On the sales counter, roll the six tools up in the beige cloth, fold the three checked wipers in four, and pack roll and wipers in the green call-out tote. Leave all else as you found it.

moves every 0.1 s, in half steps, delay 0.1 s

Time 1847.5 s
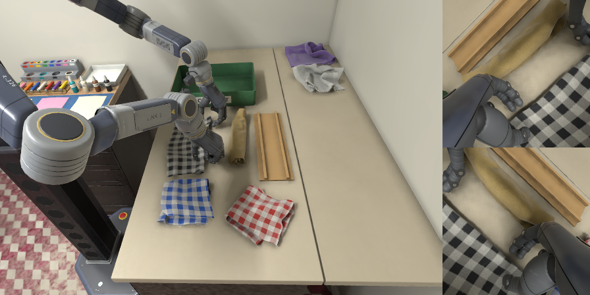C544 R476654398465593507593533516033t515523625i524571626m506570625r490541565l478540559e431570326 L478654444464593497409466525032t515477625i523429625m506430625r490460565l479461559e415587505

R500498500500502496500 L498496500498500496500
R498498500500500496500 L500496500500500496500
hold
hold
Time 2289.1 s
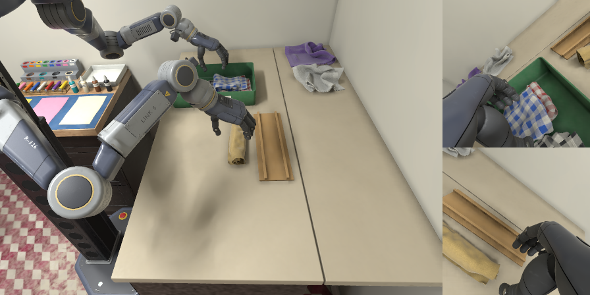C544 R499626394499599512600500507058t515511624i521583626m504584625r488585622l473585609e428601326 L485631496514599495402515512058t515490624i521417626m504417625r488416621l473416609e382611520

R498504498t500499500i499500500m500499500 L514488460500502504500t500498500m500502500
R498504498t500507500i500497500m500498500 L516488461500502502500t500494500
R500504498498500500500t500499500i500499500m500499500 L514488460498502502500t500501500i501500500m500501500
R500506500i500499500 L513492462498502504500i501500500
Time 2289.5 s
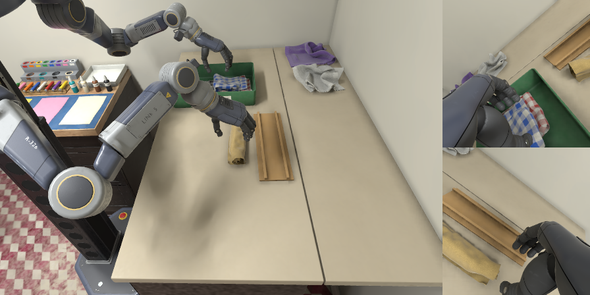C544 R499627394499599512600500507052t515515624i521581626m504582625r488582622l473583609e428601327 L489629488511599494402512513052t515486624i521419626m504418625r488418622l473416609e390610520

R500506500 L513496464500502504500e536486503
R500506498 L513502464500502502500
R500506498500502500500 L511506466500502502500i499500500
R498506500 L511510468500502502500
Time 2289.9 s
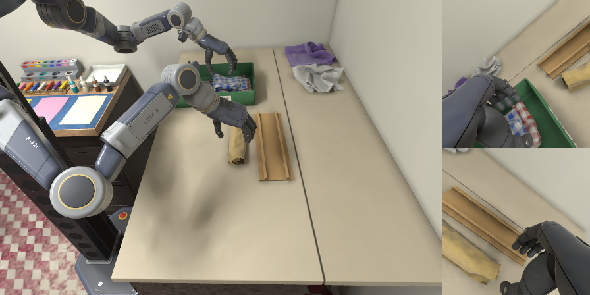C544 R500628394499599511600500506054t515513624i521581626m504582625r488582622l473583609e428602327 L493629480509599494402509515054t515488624i522418626m504418625r488418622l473416609e397608520

R498508502 L511510470500502502500
R500510500 L511512470500502502500
R502510500 L511512470500500502500
R500512500498502500500 L511512470500500504500
